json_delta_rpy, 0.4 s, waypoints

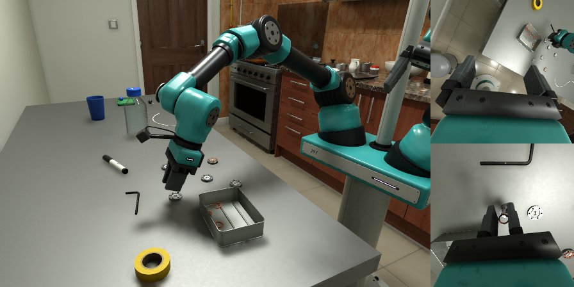R 814 -56 51, 36 -9 -93, -19 -98 2, 21. L 525 303 303, 57 -9 -81, 22 -94 26, 94. Camera 1044 505 407, -49 -78 -39, -85 53 1

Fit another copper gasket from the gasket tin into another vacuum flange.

{"right": {"position": {"x": 0.7, "y": -4.6, "z": -4.4}, "rotation": {"roll": -0.1, "pitch": 0.0, "yaw": 0.0}, "grip": 0.19}, "left": {"position": {"x": -0.1, "y": 0.1, "z": 0.0}}}
